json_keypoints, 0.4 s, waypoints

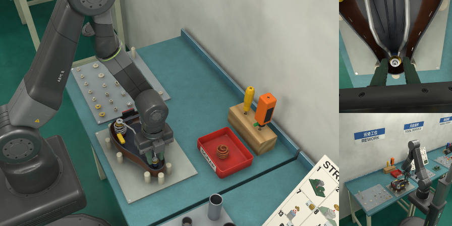R 413 -83 76, 0 0 -100, 100 0 0, 28. Base. Camera 145 -737 1002, 31 63 -72, 89 -45 -1
{"arm": {"points": [413.3, -83.3, 196.3, 388.7, -83.2, 76.4, 436.9, -83.3, 76.2]}, "base": [0.0, 0.0, 0.000]}

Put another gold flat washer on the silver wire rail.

{"arm": {"points": [407.9, -57.1, 254.2, 383.4, -57.6, 134.3, 431.6, -56.3, 134.1]}, "base": [-0.1, -0.2, 0.000]}
